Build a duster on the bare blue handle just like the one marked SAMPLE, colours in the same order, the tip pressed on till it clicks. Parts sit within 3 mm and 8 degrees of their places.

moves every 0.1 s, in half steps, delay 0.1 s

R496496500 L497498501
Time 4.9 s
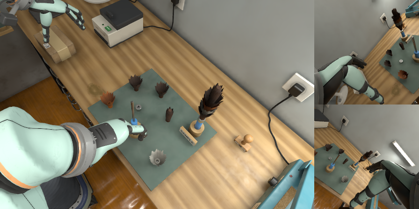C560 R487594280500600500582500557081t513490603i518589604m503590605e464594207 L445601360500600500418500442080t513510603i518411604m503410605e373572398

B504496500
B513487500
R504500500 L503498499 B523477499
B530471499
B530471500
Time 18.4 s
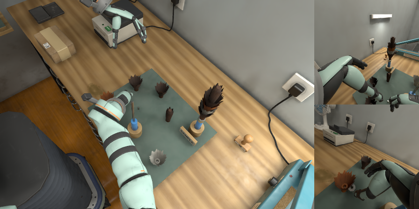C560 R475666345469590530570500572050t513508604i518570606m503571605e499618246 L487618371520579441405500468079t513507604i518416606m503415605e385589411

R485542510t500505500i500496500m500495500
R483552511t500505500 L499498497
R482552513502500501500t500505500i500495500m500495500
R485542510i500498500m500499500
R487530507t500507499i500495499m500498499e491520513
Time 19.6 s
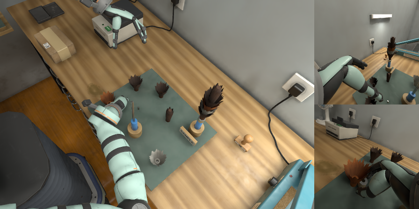C560 R470681349468590530569500572034t513516604i518562605m504563605e495629250 L487618371520579441405500468079t513507604i518416606m503415605e385589411

Rt500511500i500495500m500489500
Rt500504500i500495500m500495500
Rt500500499i500497499m500501500
Rt501505498i500494498m500500499
R501494498t501507498i500494498
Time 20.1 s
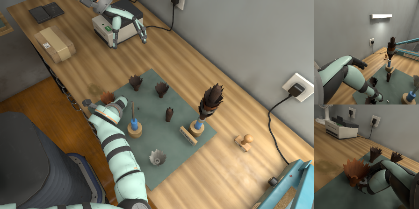C560 R471681349468590530569500572019t513522605i518554606m504553605e495629250 L487618371520579441405500468079t513507604i518416606m503415605e385589411

R509476491t501509498i500494498m500498499
R518452482
R520424479
R517404480i499493499
R508394484t501510497i499492498
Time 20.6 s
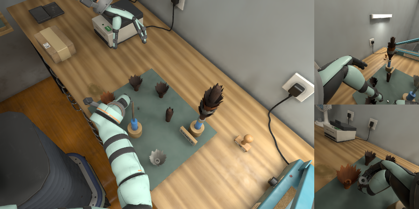C560 R475666345468590530569500572017t513524604i518554605m503552604e499618246 L487618371520579441405500468079t513507604i518416606m503415605e385589411

R501392489500500500500m500498500e516422495
R497390492t501510497i499491497e513418498
R495390493m500497499
R494388490m500498499
R496388491
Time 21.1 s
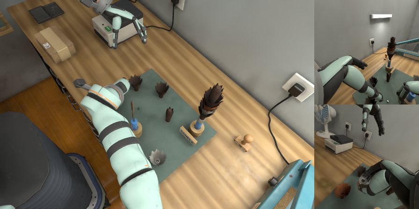C560 R475637343469590530569500572016t512524604i517553605m503551605e502597244 L487618371520579441405500468079t513507604i518416606m503415605e385589411

R497390489500502500500
R501396485498508499500
R513420475498518499500
R525450466498530499500
R531480462498536499500
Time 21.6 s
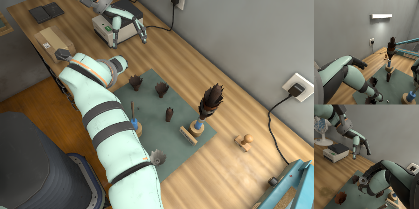C560 R477615339472590533577500564016t512524604i517553605m503551605e500580239 L487618371520579441405500468079t513507604i518416606m503415605e385589411

R534502461498534499500
R540520453498528499500
R544530446498520499500
R536526453498510499500
R524518467498504499500
